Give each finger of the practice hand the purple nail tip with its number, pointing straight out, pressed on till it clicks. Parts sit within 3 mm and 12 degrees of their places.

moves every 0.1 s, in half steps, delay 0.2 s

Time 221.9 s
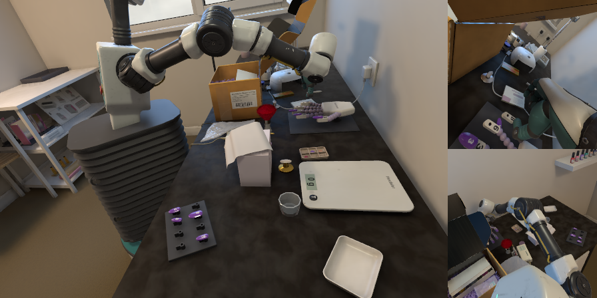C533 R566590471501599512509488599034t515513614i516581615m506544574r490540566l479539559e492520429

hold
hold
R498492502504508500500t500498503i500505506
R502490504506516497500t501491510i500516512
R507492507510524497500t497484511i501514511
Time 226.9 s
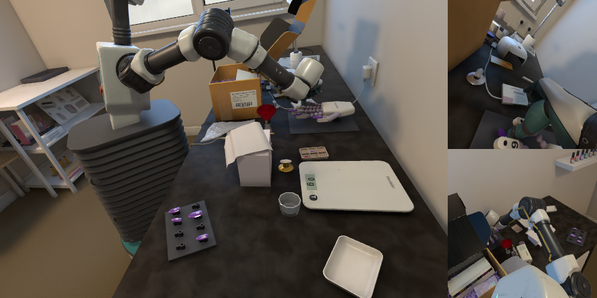C533 R566602475508597522533477592062t515495624i515600626m506544574r490540566l479539560e490521424

Rt501500500
Rt499499500
hold
Rt499499500
R498490498t499500500
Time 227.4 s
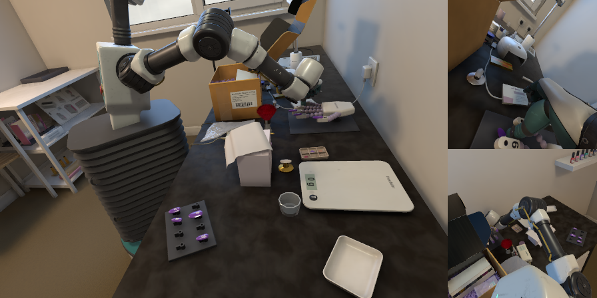C533 R566602476508597522533476591062t517495624i515600626m506544574r490540566l479539560e490521424

R498484498t499500500
R492484499
R482490504
R477496507
R477500507
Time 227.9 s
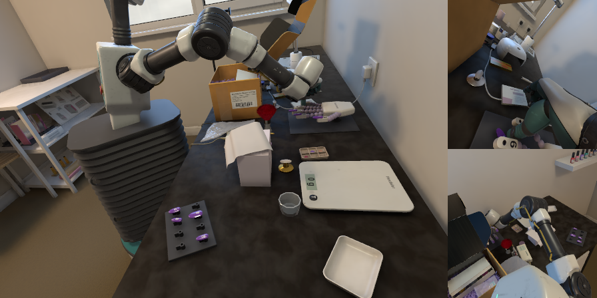C533 R565601475508597522533476591063t516494624i515600626m506544574r490540566l479539560e489520423

R482504504
R488504503
R494504503
hold
R498498500
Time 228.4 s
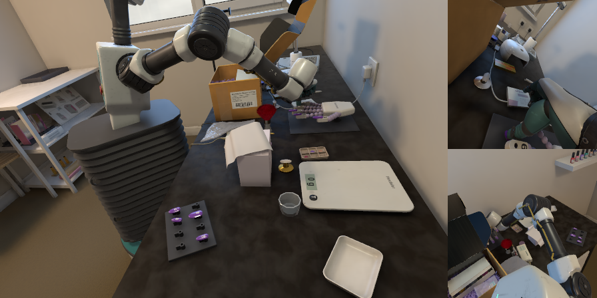C533 R562602476508597522533476591063t515494624i515600626m506544574r490540566l479539560e487519420

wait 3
Rt499500500
hold
hold
R492496501502498498500
R486496504
R480498504500494500500
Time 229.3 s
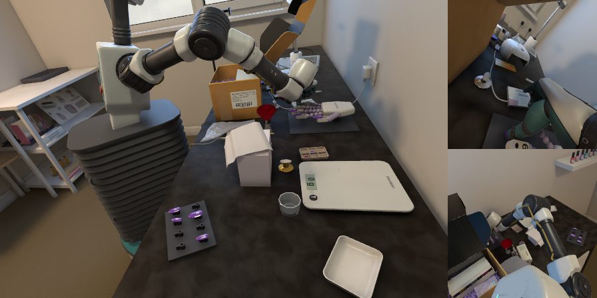C533 R562602476508597522533477591062t515494624i515600626m506544574r490540566l479539560e488519421

R476498505498490500500
R475498507496486500500
R473498507496486500500
R474496505496486502500t501500500
R476496503496488502500
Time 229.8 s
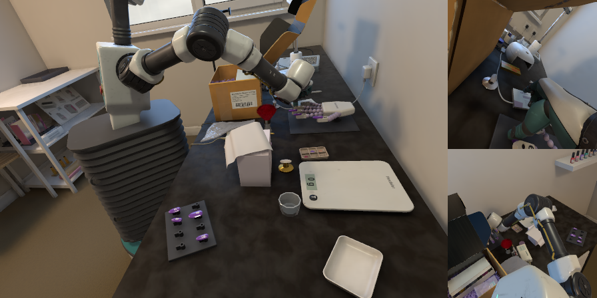C533 R558603477507597522527477594063t514494624i515600626m506544574r490540566l479539560e487519419

R486496502496492500500
hold
hold
hold
hold
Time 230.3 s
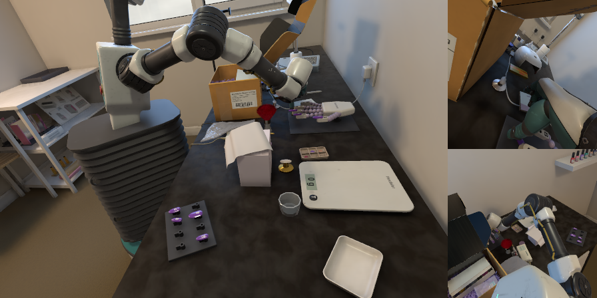C533 R554603478504598519519480596063t515494624i515600626m506544574r490540566l479539560e486519419

R498494502494490501500
R500494504488478501500
R503496506482470500500
R502502504480468498500
R500504502479466496500
R498506500481466494500
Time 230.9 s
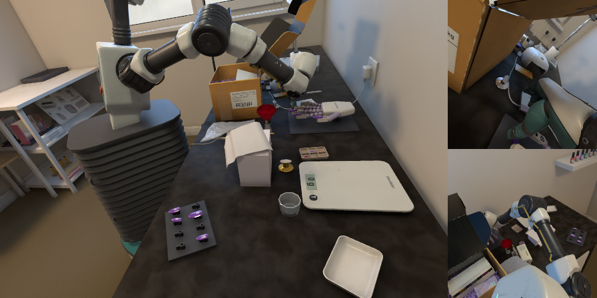C533 R554603478502600509502491600063t515494624i515600626m506544574r490540566l479539560e490518427

R496506498487474495500
R496506498492484497500
R498502500
R498500500498498500500
hold
